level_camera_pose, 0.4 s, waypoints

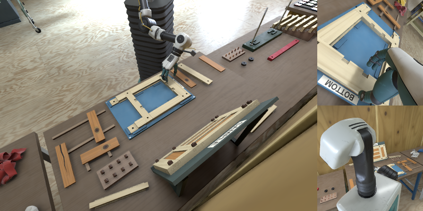R 33 666 745, -2 100 -2, -77 -3 -64, 57, tips 15 10 125, 24 83 125, 6 83 125, -10 40 66, -21 39 60. Base. Camera 1560, -5 79 61, 100 6 0
R508667436498600498423497436057t500500500i500500500m500500500r500500500l500500500 B500500500

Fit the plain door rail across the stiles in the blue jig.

R545667456500600500426500432058i500500501m500499500r499500500
